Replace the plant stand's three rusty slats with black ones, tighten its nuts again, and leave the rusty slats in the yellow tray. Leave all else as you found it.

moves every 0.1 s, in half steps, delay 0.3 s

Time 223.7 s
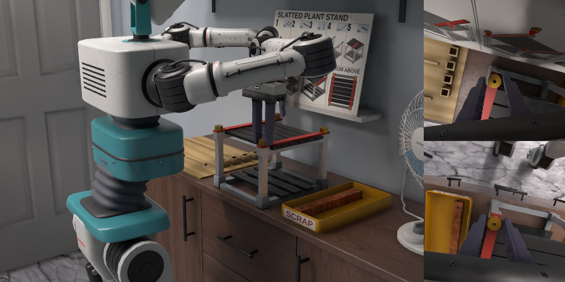C516 R534609633500600500430500572034e556538561 L552608713514599510589492456034e470543724

R500500500500414500500 L500500500486402491500
R500500500500414500500e501502496 L500502500487402489500
R500500500502414501500 L500500500487402489500
R500500500500414500500 L500498500486402491500
R500500500500414500500 L500500500486404491500
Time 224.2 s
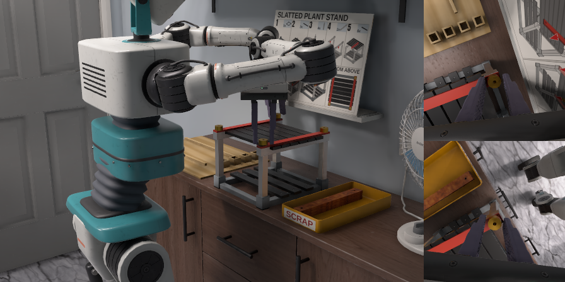C516 R534609633500600500400500497034e556542562 L552607713513599510586484548034e470541723

R499500502500414500500 L500502500487404489500
R500500500500414500500 L500500500488402490500
R500500500500414500500e500504500 L500500500486402491500e501492498
R500502500500414500500 L500500500486402491500
R500500500500414500500 L499500502486402491500
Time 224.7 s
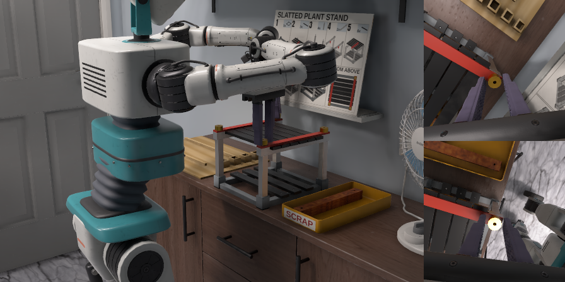C516 R534608633500600500428500430034e557544562 L552608713513599509520488597034e470541724

R500500500500414500500 L500500500487402489500
R500500500500414500500 L500500500488402490500
R500500500500418500489e500500500 L500498500488408492489
R500500500500446500500 L500500500491440495500
R500500500500482500500 L500500500496482499500
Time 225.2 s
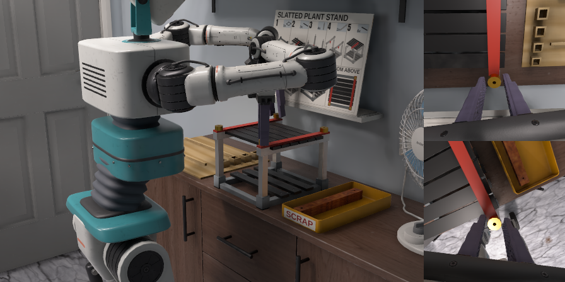C516 R534609633500600500511500401034e557546562 L552608713514599509426504567034e470540724

R500500500500530500500 L500500500505534504500
R500500500500568500500 L500500500512578508500
R500500500500584500500 L500502500514596509500
R500500500500588500500 L500502500512600508500
R500500500500586500500 L500502500513600511500
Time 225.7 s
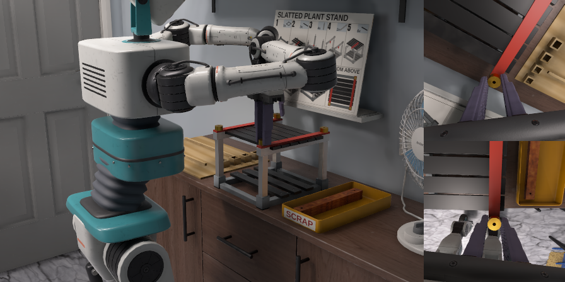C516 R534609633500600500541500409025e557546562 L552607713513599509408509539025e470540723

R500500500500586500500e498488499 L500500500513600511500
R500500500500588500500 L500500500514600509500
R500500500500588500500 L500500500514600509500
R500500500500586500500 L500500500514600509500
R500500500500586500500 L500500500514600509500e500496500
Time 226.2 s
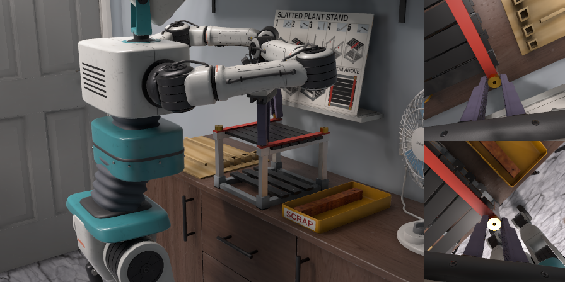C516 R534609633500600500469500405025e557544562 L552608713513599509468495595025e470541723

R500500500500586500500 L500500500516600509500
R500500500500586500500 L500500500516600509500
R500500500500586500500e497488501 L502502501513600511500
R500500500500586500500 L502502501513598511500
R500500500500586500500 L500502500514598509500
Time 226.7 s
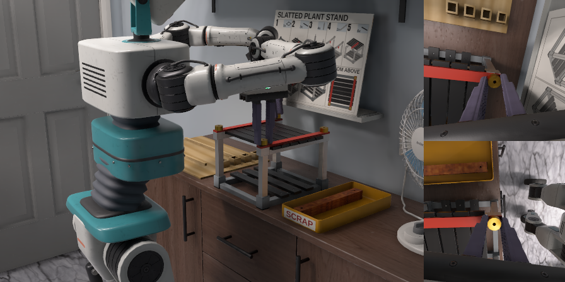C516 R534609633500600500406500466025e557543562 L552607712514599509567484573026e470541724

R502500501500588500500 L500502500514600509500
R502500501500588500500e497488503 L500502500514600509500
R502500501500586500500 L500502500514600509500
R502500501500586500500 L500500500513600511500
R502500501500586500500 L500500500513600511500
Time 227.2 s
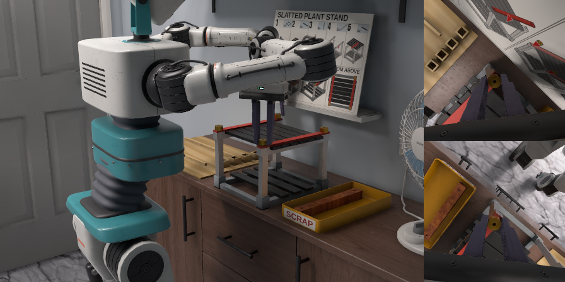C516 R534609633500600500408500539025e556540561 L552607712513599509599487496025e470542724

R502500501500586500500e496484501 L502500501514600509500
R502500501500582500509 L502500501514594509509
R502500501498554499500 L500500500509560505500
R502500501500524500500 L500500500503526503500
R500500500500508500500
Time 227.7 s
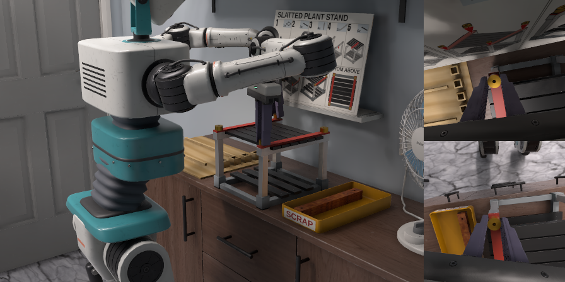C516 R534609633500600500474500597025e555537561 L552608712514599509545502411025e470543724

L500500500
hold
hold
hold
hold
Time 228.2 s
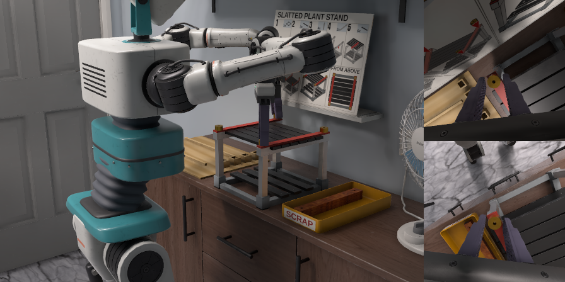C516 R534609633500600500501500600034e555536561 L552608712513599509518507402034e470543724

R498500499500462500500 L500500500495458496500
R500500500500426500500 L500500500490416493500
R500500500500414500500 L500500500488402490500e498492499
R500502500500414500500 L500500500487400489500
R500502500500414500500 L500498500485400489500
R500500500500414500500e501502496 L500500500486400491500
R500500500500414500500 L500500500486400491500
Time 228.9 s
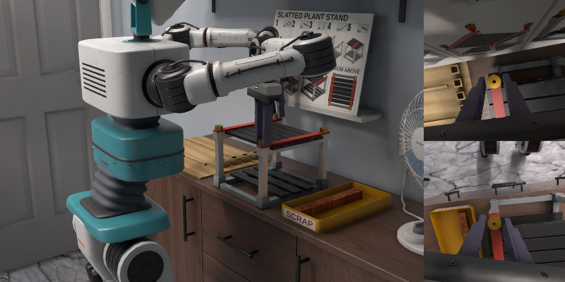C516 R534609633500600500457500590034e556538561 L552608713513599510563499423034e470542724

R500500500500414500500 L500500500487402489500
R500500500500414500500 L500500500487402489500
R500500500502414501500 L500500500486400491500
R500500500500414500500 L500500500486400491500
R501500498500414500500 L500500500487400489500e500494500
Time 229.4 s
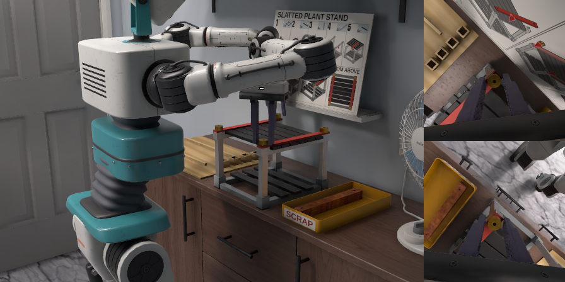C516 R534609633500600500407500538034e556540562 L552608712513599510599487498034e470542724

R500500500500412500500 L499500502487400489500
R500500500500412500500e501502498 L500500500487400489500
R500500500500414500500 L501502498486402491500
R500500500500414500500 L501500498486402491500
R500500500500414500500 L500500500487400489500
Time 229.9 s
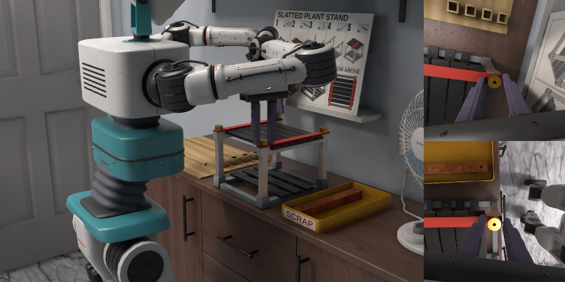C516 R534609633500600500409500457034e557543562 L552608713514599510557484581034e470541724

R500500500500414500500 L500500500487400489500e496490501
R500500500500414500500 L499500502486400491500
R500500500500414500500 L500498500486400491500
R500500500500414500500 L500500500487402489500
R500500500500418500489e500500500 L500500500488408490489
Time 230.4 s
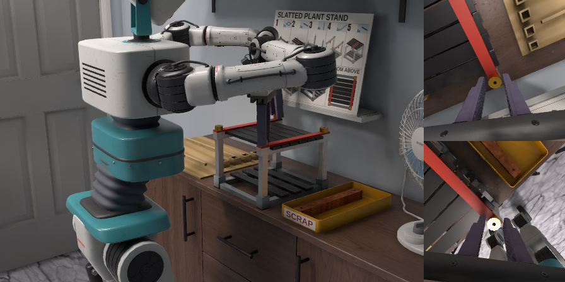C516 R534609633500600500478500402034e557545562 L552608712514599510457497590034e470540723

R500500500500446500500 L500500500491438495500
R500500500500482500500 L500500500496480499500
R500500500498530499500 L500502500505534504500
R500500500498568499500 L500500500510578507500
R500500500500584500500 L500500500514598509500
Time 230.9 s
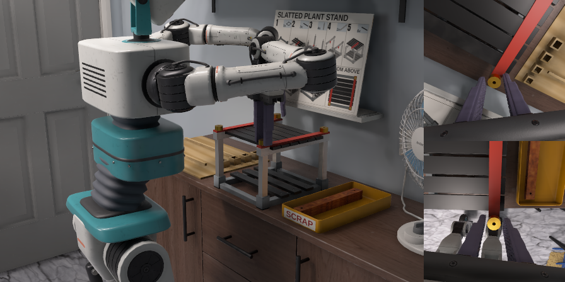C516 R534609633500600501549501413026e557546562 L552608713514599509405510529034e470539723

R500500500500588500500 L500500500514600509500
R500500500500588500500 L500500500514600509500
R500500500500586500500e499488497 L500500500513600511500
R501500498500586500500 L500502500513600511500
R500500500500586500500 L500502500514600509500
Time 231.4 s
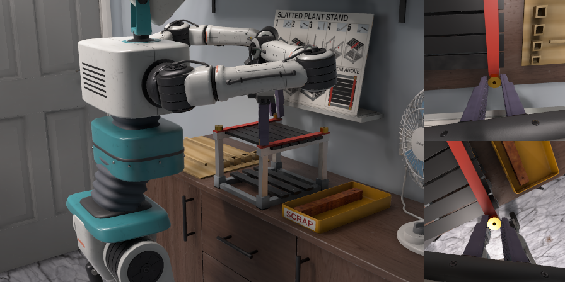C516 R534609633500600500502500400026e557546562 L552608713514599510435501576025e470540724

R500500500500586500500 L499502502514600509500
R500500500500588500500 L500500500516600509500
R500500500500588500500e497490501 L500500500516600509500
R500500500500586500500 L502502501514600509500
R500500500500586500500 L502502501514598509500
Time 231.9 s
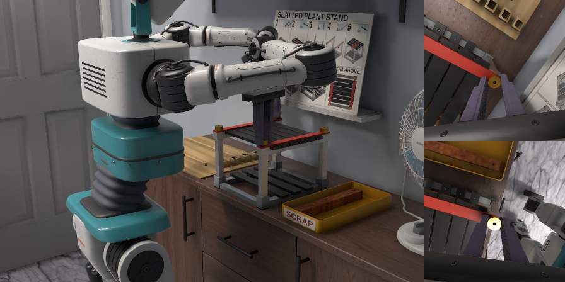C516 R534609633500600500422500437026e557544562 L552608713514599509534487593026e470542724

R500500500500586500500e498488499 L500502500514598509500
R500500500500586500500 L500502500516600509500
R500500500500586500500 L500502500515600511500
R501500498500586500500 L500502500513600511500
R501500498500586500500 L500502500513600511500
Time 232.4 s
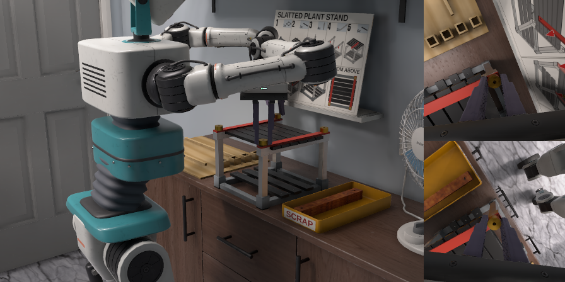C516 R534609633500600500401500515026e556541561 L552608712514599509596484524026e470542724

R500500500498588499500e497484501 L500500500514600509500e498496499
R500500500498588499500 L500500500514600509500
R500500500500586500500 L500500500514600509500
R500500500500580500509 L500500500513592511509
R500500500500554500500 L500498500508560507500
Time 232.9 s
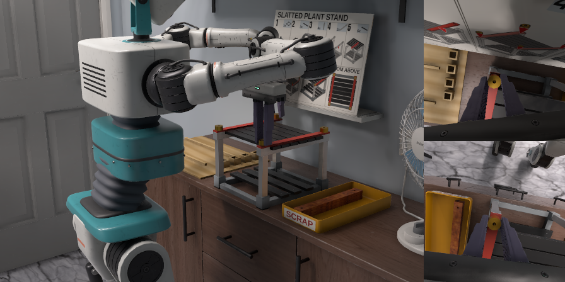C516 R534609633500600500445500583026e556538561 L552608713513599510575496434025e470543724

R500500500500518500500 L500498500504520501500
R500500500500470500500 L499500502497466497500
R500500500500432500500 L502500501490422493500
R502502501500416500500e501506503 L503500499486404491500
R500502500500414500500 L500500500486400491500
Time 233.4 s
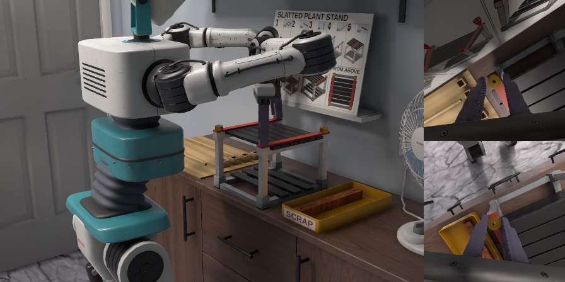C516 R534609633500600500498500600032e555537561 L552608712514599509520507402034e470543724

R500500500500414500500 L498500499487400489500
R500498500500414500500 L500500500487400489500
R500500500500414500500 L499500502486400491500e498494499
R500500500500412500500 L500500500486400491500
R500500500500412500500 L500500500487400489500
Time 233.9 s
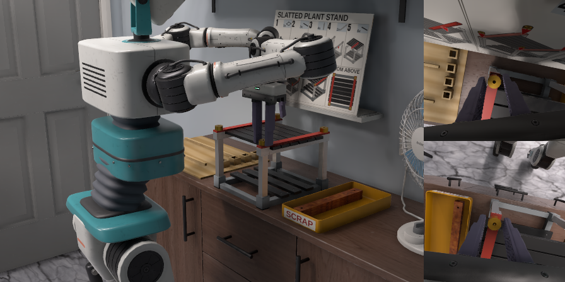C516 R534609633500600500430500572035e556539562 L552608712513599510587493452034e470543724

R500500500500414500500e501502498 L500500500487400489500
R500500500500414500500 L500500500487402489500
R500500500500414500500 L500500500486402491500
R500500500500414500500 L500500500486400491500
R500500500500414500500 L501500498487400489500
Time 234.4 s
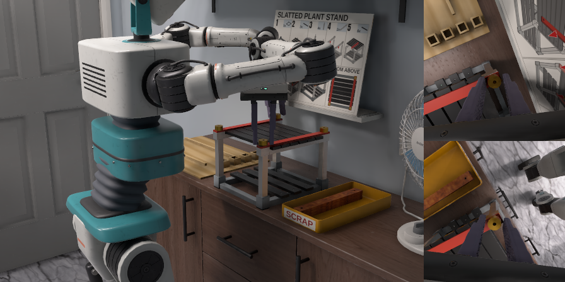C516 R534609633500600500400500497035e556541562 L552608713513599510588484545034e470542724

R500500500500414500500 L500500500487400489500e498490499
R500500500500414500500 L499500502487400489500
R500500500499414502500e501502496 L500500500486402491500
R500500500499414502500 L500500500486402491500
R500500500500414500500 L500500500487400489500
